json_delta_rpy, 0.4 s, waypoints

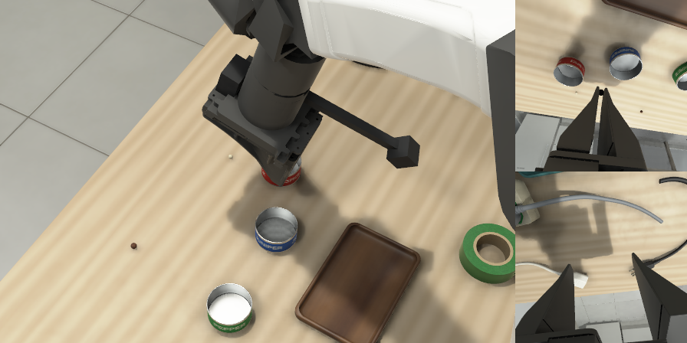R 394 -294 122, 3 2 -100, -7 100 2, 75. L 380 157 68, 27 0 -96, -1 100 0, 7. Camera 178 572 691, 29 -52 -80, -87 -49 1

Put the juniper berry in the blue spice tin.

{"right": {"position": {"x": 0.0, "y": 0.1, "z": 0.0}}, "left": {"position": {"x": -17.7, "y": 29.8, "z": -25.1}, "rotation": {"roll": 0.5, "pitch": 2.4, "yaw": -0.2}, "grip": 0.06}}
